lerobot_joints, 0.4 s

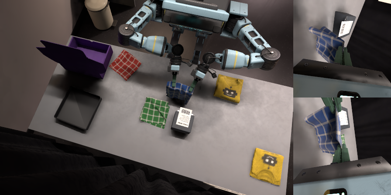R joints 138 22 -97 120 -137 82 9, 558 -9 960, 82 16 -54, 55 2 84, 3. L joints 142 40 -102 129 43 -69 6, 563 96 964, 81 -23 -53, 55 2 83, 3. Torso joints 301. Base. Camera 1026 4 2142, -28 -12 -95, -28 96 -4
{"right_j1.pos": 138.4, "right_j2.pos": 22.0, "right_j3.pos": -97.4, "right_j4.pos": 120.1, "right_j5.pos": -136.9, "right_j6.pos": 81.6, "right_j7.pos": 9.4, "right_grip.pos": 2, "left_j1.pos": 142.1, "left_j2.pos": 40.4, "left_j3.pos": -101.9, "left_j4.pos": 128.5, "left_j5.pos": 42.5, "left_j6.pos": -68.8, "left_j7.pos": 6.4, "left_grip.pos": 3, "t1.pos": 300.7, "forward.pos": 0.0, "left.pos": 0.0, "turn_left.pos": 0.0}

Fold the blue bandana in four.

{"right_j1.pos": 135.9, "right_j2.pos": 22.5, "right_j3.pos": -99.2, "right_j4.pos": 118.1, "right_j5.pos": -140.4, "right_j6.pos": 79.1, "right_j7.pos": 8.9, "right_grip.pos": 0, "left_j1.pos": 139.0, "left_j2.pos": 39.5, "left_j3.pos": -103.3, "left_j4.pos": 125.8, "left_j5.pos": 38.2, "left_j6.pos": -66.6, "left_j7.pos": 6.6, "left_grip.pos": 5, "t1.pos": 300.9, "forward.pos": 0.0, "left.pos": 0.1, "turn_left.pos": 0.0}
